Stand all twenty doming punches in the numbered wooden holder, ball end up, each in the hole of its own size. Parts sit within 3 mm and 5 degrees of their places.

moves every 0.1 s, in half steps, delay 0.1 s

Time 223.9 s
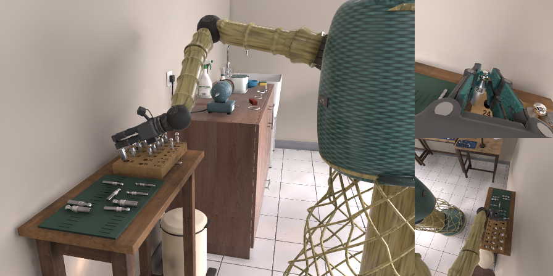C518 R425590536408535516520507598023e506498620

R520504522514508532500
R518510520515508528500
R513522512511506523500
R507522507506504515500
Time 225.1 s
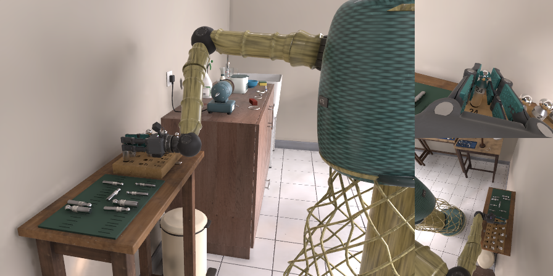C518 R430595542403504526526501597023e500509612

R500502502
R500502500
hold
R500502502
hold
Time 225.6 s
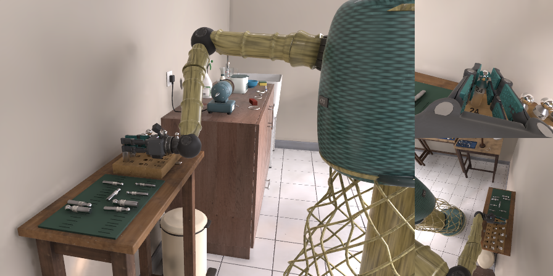C518 R430596542403504526526501597023e500510612

R500496502
R500492500
R498490500
hold
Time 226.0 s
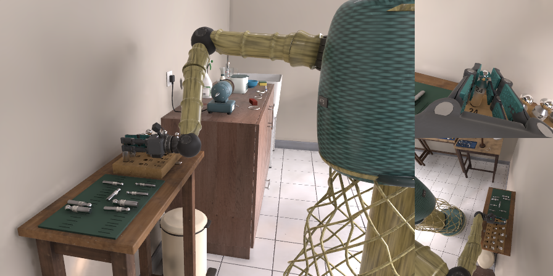C518 R430595542403504526526501597023e500509613

R500498500
R500504498500500502500
R500506498
R500506498
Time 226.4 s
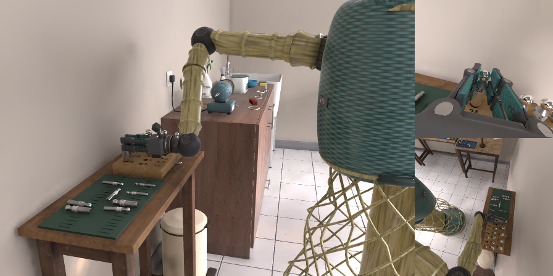C518 R430595542403504526526501597023e500509613

R500502498
hold
hold
R500506500500500498507
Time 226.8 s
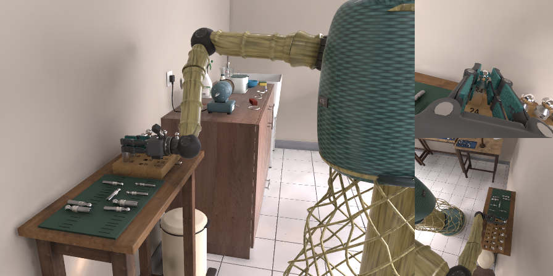C518 R429596542403504526526501597023e500510612

R500514500
R500518498498500496500
R500518498499500494500
R502518500499500494500
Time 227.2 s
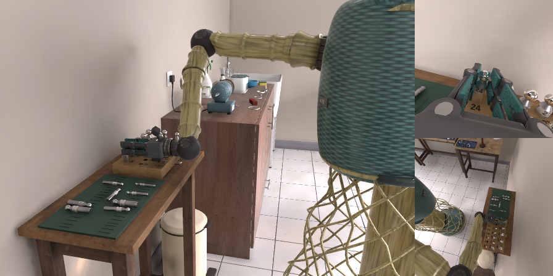C518 R429599542404506526526501597024e500512612

R502518498
R502510498
hold
hold
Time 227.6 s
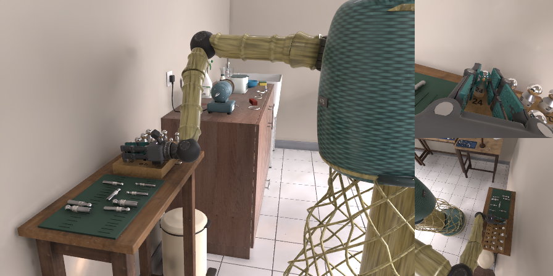C518 R429603542404509526526501597024e499513612

R500498500500500500510
R500498500500500500507
R502500502
hold
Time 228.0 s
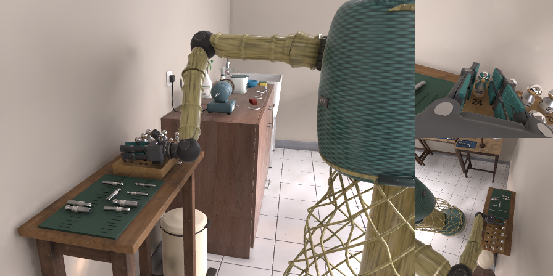C518 R429602542404509526526501597031e499513612

R504498498
R517490494500500498500
R532480488498500496500
R549472479495500487500
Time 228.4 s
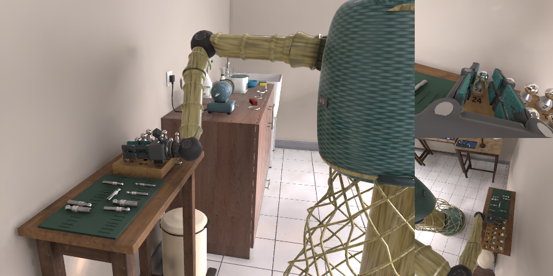C518 R432601542404510526526500597031e500513612

R554472472495500475500
R535484460492500469500
R510496449490500467500
R500504446490500465500e492470481
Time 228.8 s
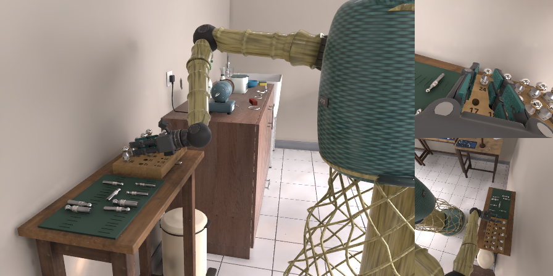C518 R440597535407529524526501597031e502507615

R498504447492500465500e491472477
R498502447492500465500e492478481
R496504445490500465500
R494504445488500464500
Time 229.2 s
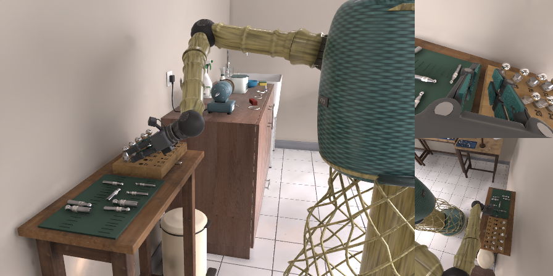C518 R440598523418553522526500597031e500502611

R494504443490500465500
R494502443490500465500
R494504445490500465500
R494504447490500465500
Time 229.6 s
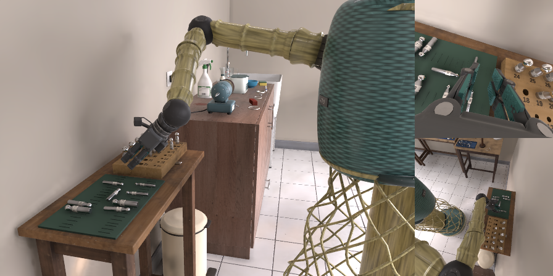C518 R439599511435574518526500596031e497499605

R494504447490498465500
R494504447490500465500
R494504445490500467500
R494506445490500467500
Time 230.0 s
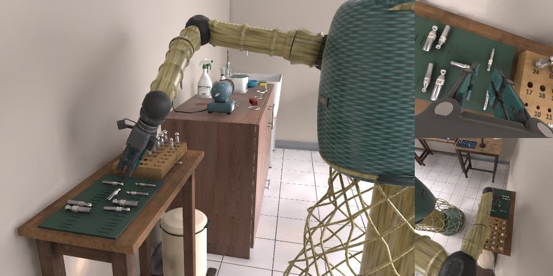C518 R438600499457590512526500596031e494499598

R494508447490500465500
R494508447490500467500
R494506447490500467500
R496508445490500467500
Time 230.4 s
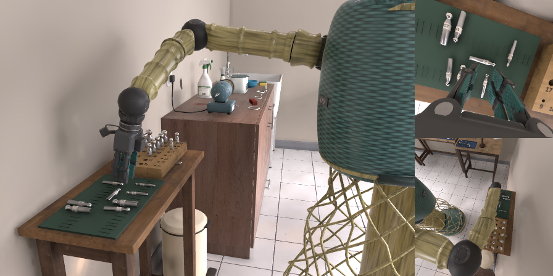C518 R437602487482598505526500597031e491503589

R495510443490500467500
R494518447493500475500
R495522457496500485500
R499514474
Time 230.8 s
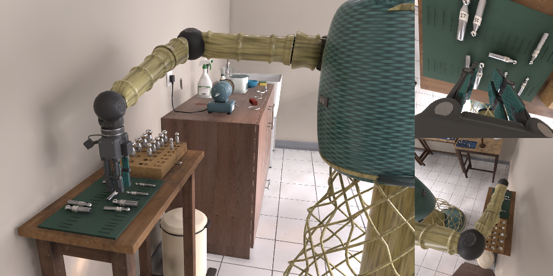C518 R436605476504600499526500597031e487511579

R499504490
hold
R502500500500500500500
R500502500500500500492
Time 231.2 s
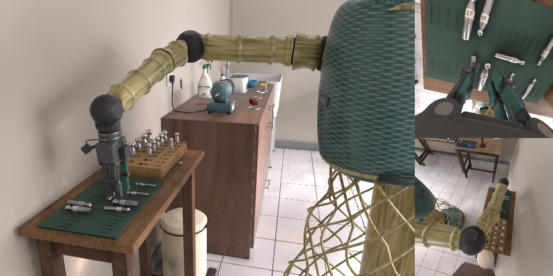C518 R435606474505600499526500597031e486513575

R500512502
R499522506500498500500
R499530508
R499532508
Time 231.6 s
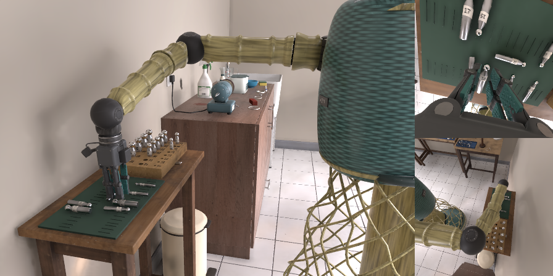C518 R435610474505600499525500597023e486514575

R500528504e500524502
R500520500
R500516500
R500508500
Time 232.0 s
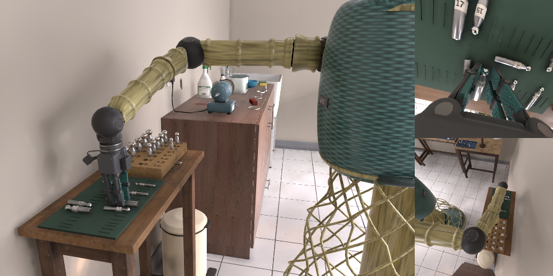C518 R435615475505600499525500597023e486519575

hold
R500500498
hold
R500500500
R500500500500500500477
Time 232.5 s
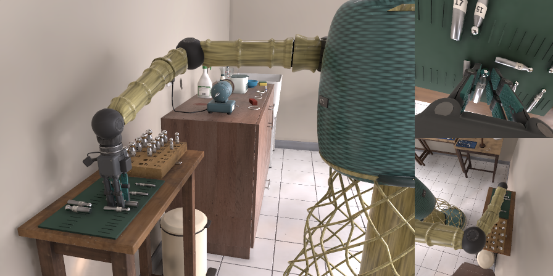C518 R435616475505600499525500597023e486519575

R500498498
hold
R500500500
R500496502
R500478502
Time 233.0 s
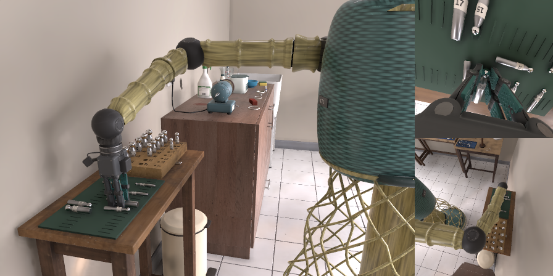C518 R435616475505600499525500597017e486519575

R502458502500500502500
R503440510502500514500
R507436527507500527500
R507444541508500533500
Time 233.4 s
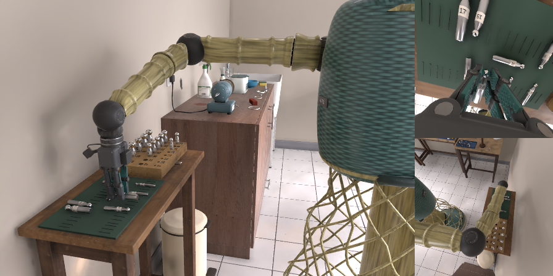C518 R435609476501600500525500597017e487513578

R509462547510500533500
R508474551510500533500
R510478553510500533500e518462538
R510480555510500533500e518470538
